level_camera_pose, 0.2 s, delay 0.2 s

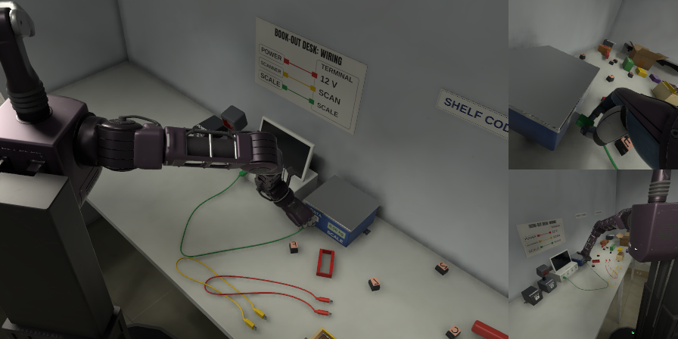R 179 1092 954, 29 93 22, 69 -4 -72, 4, tips 16 28 104, 13 51 105, 6 38 53, -8 36 47, -18 35 43. Base. Camera 1139, 1 68 74, 100 -1 0
R545773488529593522569496428004t500500500i500500500m500500500r500500500l500500500 B500500500

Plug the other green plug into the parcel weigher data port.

R544773488529593522569496428000t503520492i503483493r500499500
